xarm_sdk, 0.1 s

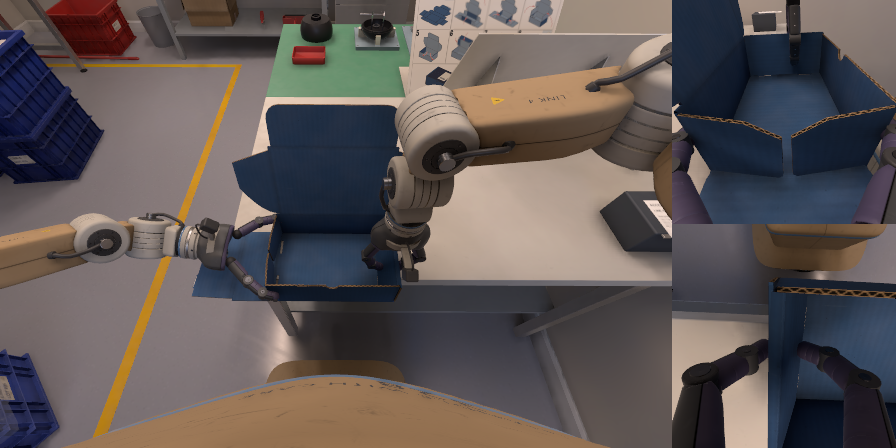R 329 -102 839, -1 -1 -100, 0 100 -1, 20, tips 0 -18 144, 0 18 144. L 352 109 845, -1 -97 -24, -100 1 0, 126, tips 0 86 138, 0 -80 141. Base. Head 0 56. Camera 94 2 1336, 56 0 -83, 0 -100 0
right.set_servo_cartesian([328.9, -102.0, 839.1, -179.6, -0.7, 180.0])
right.set_gripper_position(133)
right.move_thumb(0.0, -17.9, 144.0)
right.move_index(0.0, 18.5, 143.8)
left.set_servo_cartesian([351.7, 108.7, 845.1, -179.6, -75.9, -91.0])
left.set_gripper_position(850)
left.move_thumb(0.0, 85.7, 138.4)
left.move_index(0.0, -80.4, 140.6)
base.move(0.0, 0.0, 0.0)
head.move(0.0, 56.1)

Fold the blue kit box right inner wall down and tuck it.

right.set_servo_cartesian([328.9, -107.1, 834.0, -173.6, -0.5, 180.0])
right.set_gripper_position(17)
right.move_thumb(0.0, -9.8, 141.9)
right.move_index(0.0, 7.5, 141.7)
left.set_servo_cartesian([350.9, 108.4, 844.0, -180.3, -75.9, -90.5])
left.move_thumb(0.0, 59.2, 148.0)
left.move_index(0.0, -32.7, 149.4)
base.move(-0.1, -0.1, 0.0)
head.move(0.1, 56.0)
